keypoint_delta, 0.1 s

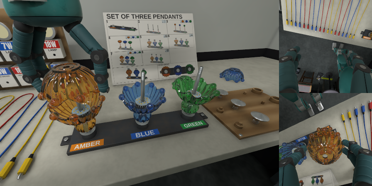R -120 94 184, 0 100 -1, -99 0 11, 91, tips 0 -58 146, 12 50 147, -12 50 147. L -424 -50 13, 0 100 0, 93 0 37, 126, tips 0 75 145, 12 -74 147, -12 -74 147. Base. Head -18 32. Camera 242, 0 53 85, 100 0 0

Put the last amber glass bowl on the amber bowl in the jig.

R500513500485500502515500498t500515501i500489500m500487500 L500500500 B500500500
